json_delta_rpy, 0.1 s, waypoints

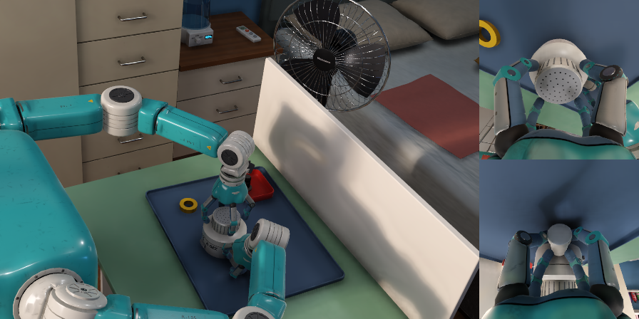R 532 -77 831, 5 51 -86, -65 67 36, 32, tips 0 -23 123, 25 0 123, 0 22 122, -22 0 122. L 539 2 903, 0 0 -100, 95 -31 0, 81, tips 0 48 123, 47 0 123, 0 -47 123, -48 0 123. Base. Camera -166 -928 2002, 48 62 -62, 84 -53 12

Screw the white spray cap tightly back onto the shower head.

{"right": {"position": {"x": 0.3, "y": -0.8, "z": -1.0}, "rotation": {"roll": -0.7, "pitch": 0.5, "yaw": -0.5}, "grip": 0.13, "thumb": {"thumb_x": 0.0, "thumb_y": 19.9, "thumb_z": -9.9}, "index": {"index_x": -28.1, "index_y": 0.0, "index_z": -15.1}, "middle": {"middle_x": 0.0, "middle_y": -26.0, "middle_z": -14.9}, "ring": {"ring_x": 26.8, "ring_y": 0.0, "ring_z": -15.8}}, "left": {"position": {"x": 0.6, "y": 0.2, "z": -0.5}, "rotation": {"roll": 0.0, "pitch": 0.1, "yaw": 2.7}, "grip": 0.65, "thumb": {"thumb_x": 0.0, "thumb_y": 0.7, "thumb_z": 0.0}, "index": {"index_x": 0.4, "index_y": 0.0, "index_z": 0.0}, "middle": {"middle_x": 0.0, "middle_y": -0.4, "middle_z": 0.0}, "ring": {"ring_x": 0.3, "ring_y": 0.0, "ring_z": 0.0}}, "base": {"forward": -0.1, "left": 0.0, "turn_left": -0.1}}
